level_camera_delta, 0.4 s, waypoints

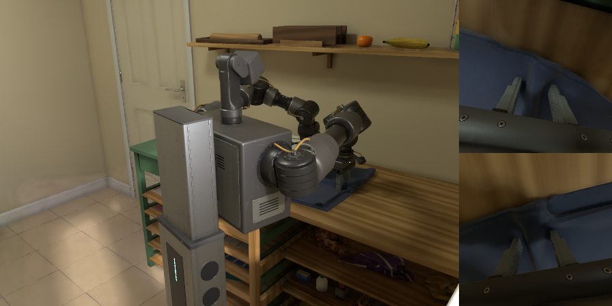R 437 688 1485, 1 100 0, -69 0 -72, 46. L 315 688 1602, 0 100 0, 69 0 72, 45. Base. Camera 704, -1 34 94, 100 4 0

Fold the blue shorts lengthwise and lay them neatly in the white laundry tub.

R501505501500500501495 L500505502500500500497 B500500500
